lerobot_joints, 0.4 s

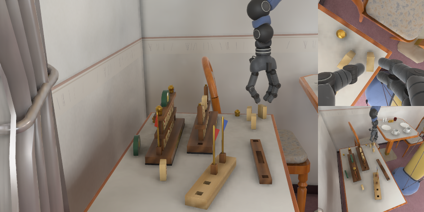R joints 86 90 -124 118 -57 -17 -78, 389 -616 88, -3 -1 -100, -98 -20 3, 25, tips 0 -24 176, 15 23 179, -15 23 179. Torso joints 857. Base. Camera 978 855 541, -10 -95 -29, -99 12 -5
{"j1.pos": 86.1, "j2.pos": 90.2, "j3.pos": -124.2, "j4.pos": 117.8, "j5.pos": -57.0, "j6.pos": -16.8, "j7.pos": -78.4, "grip.pos": 16, "thumb_x.pos": 0.0, "thumb_y.pos": -24.0, "thumb_z.pos": 176.3, "index_x.pos": 15.2, "index_y.pos": 23.3, "index_z.pos": 178.5, "middle_x.pos": -15.2, "middle_y.pos": 23.3, "middle_z.pos": 178.6, "t1.pos": 857.4, "forward.pos": 0.0, "left.pos": 0.0, "turn_left.pos": 0.0}

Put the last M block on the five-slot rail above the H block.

{"j1.pos": 83.9, "j2.pos": 88.3, "j3.pos": -125.2, "j4.pos": 116.4, "j5.pos": -53.5, "j6.pos": -17.7, "j7.pos": -79.1, "grip.pos": 16, "thumb_x.pos": 0.0, "thumb_y.pos": -24.0, "thumb_z.pos": 176.3, "index_x.pos": 15.2, "index_y.pos": 23.4, "index_z.pos": 178.5, "middle_x.pos": -15.2, "middle_y.pos": 23.4, "middle_z.pos": 178.5, "t1.pos": 857.4, "forward.pos": 0.0, "left.pos": 0.0, "turn_left.pos": 0.0}
